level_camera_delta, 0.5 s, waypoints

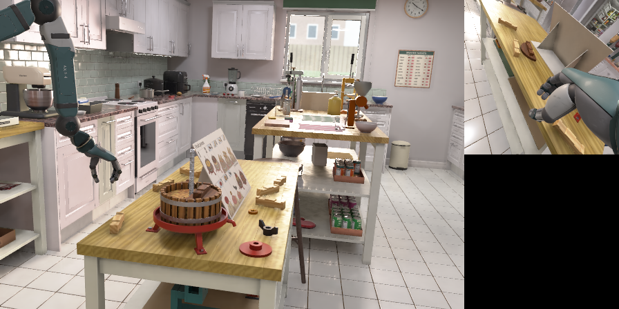R -434 412 1430, -6 99 15, 92 0 38, 35, tips 15 22 124, 21 72 125, 4 72 126. Base. Camera 531, 1 21 98, 100 -4 0

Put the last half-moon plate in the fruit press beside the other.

R500500501500500500501t500500500i500501500m500501500 B584496440
